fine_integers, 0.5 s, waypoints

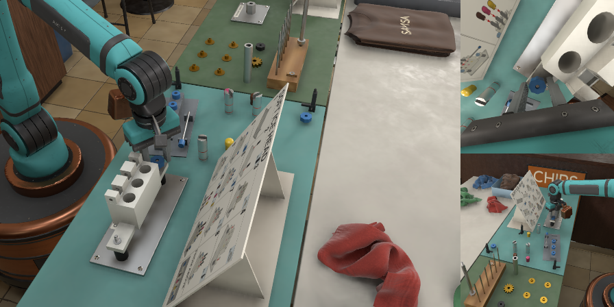R 657 -177 880, -1 0 -100, -57 -82 0, 39. Camera 1051 -753 1572, -25 67 -70, 93 36 0
65719,-17740,88022,-29984,9319,93,3869

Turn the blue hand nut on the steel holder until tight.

65690,-17762,88028,-25161,18836,39,2369
